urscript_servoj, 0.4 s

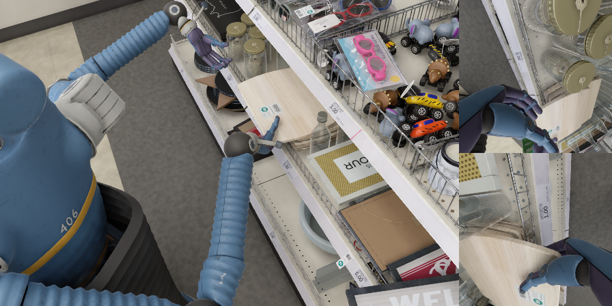R joints 63 -18 -92 89 -146 49 28, 372 633 87, 9 100 0, 0 1 -100, 15, tips 15 31 145, 23 61 142, 6 61 142, -11 61 138. L joints -47 23 84 106 113 -84 114, 122 832 168, 95 -30 5, -4 2 100, 55, tips 15 -7 144, 23 -77 142, 6 -76 142, -10 -78 138. Torso joints 236. Camera 708 -299 1106, -32 57 -76, 92 39 -10
servoj([1.1037, -0.3197, -1.5973, 1.5585, -2.5437, 0.8573, 0.4837]) # right
rq_move(222) # right
set_thumb([0.015, 0.031, 0.145]) # right
set_index([0.023, 0.061, 0.142]) # right
set_middle([0.006, 0.061, 0.142]) # right
set_ring([-0.011, 0.061, 0.138]) # right
servoj([-0.8220, 0.3986, 1.4705, 1.8542, 1.9666, -1.4647, 1.9890]) # left
rq_move(135) # left
set_thumb([0.015, -0.007, 0.144]) # left
set_index([0.023, -0.077, 0.142]) # left
set_middle([0.006, -0.076, 0.142]) # left
set_ring([-0.010, -0.078, 0.138]) # left
set_torso([0.236])

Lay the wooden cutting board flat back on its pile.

servoj([1.0971, -0.3178, -1.5951, 1.5588, -2.5467, 0.8458, 0.4851]) # right
rq_move(217) # right
set_thumb([0.015, 0.030, 0.145]) # right
set_index([0.023, 0.062, 0.142]) # right
set_middle([0.006, 0.062, 0.142]) # right
set_ring([-0.011, 0.063, 0.138]) # right
set_middle([0.006, -0.077, 0.142]) # left
set_ring([-0.010, -0.077, 0.138]) # left
